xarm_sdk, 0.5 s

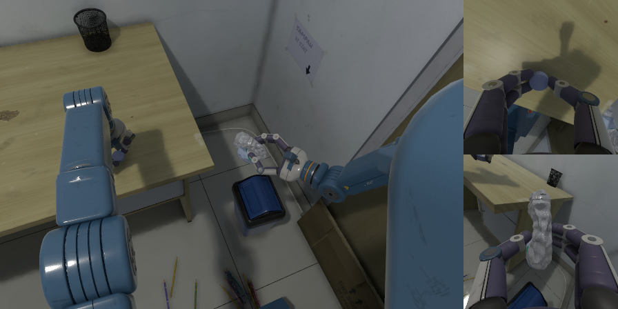R 643 -207 766, 82 53 -24, 58 -71 40, 28, tips 0 -23 145, 12 23 146, -12 23 146. L 732 152 794, 16 -6 -99, 45 -88 12, 20, tips 0 18 144, 12 -19 146, -12 -20 145. Camera 249 102 1500, 46 -27 -85, -38 -92 9
right.set_servo_cartesian([643.1, -206.7, 766.2, 120.5, -62.2, 95.4])
right.set_gripper_position(192)
right.move_thumb(0.0, -22.8, 144.6)
right.move_index(11.5, 22.7, 145.5)
right.move_middle(-11.5, 22.9, 146.0)
left.set_servo_cartesian([732.3, 152.1, 794.0, 173.0, -6.5, 27.8])
left.set_gripper_position(137)
left.move_thumb(0.0, 18.3, 143.8)
left.move_index(11.5, -18.8, 145.5)
left.move_middle(-11.5, -19.5, 145.5)

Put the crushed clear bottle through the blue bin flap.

right.set_servo_cartesian([642.2, -229.1, 741.9, 130.4, -64.0, 83.4])
right.set_gripper_position(92)
right.move_thumb(0.0, -14.2, 141.9)
right.move_index(11.5, 14.8, 143.3)
right.move_middle(-11.5, 15.0, 144.0)
left.set_servo_cartesian([732.5, 153.5, 768.8, 173.2, -7.0, 27.1])
left.set_gripper_position(39)
left.move_thumb(0.0, -7.3, 131.4)
left.move_index(11.5, 1.4, 137.5)
left.move_middle(-11.5, 4.4, 134.6)
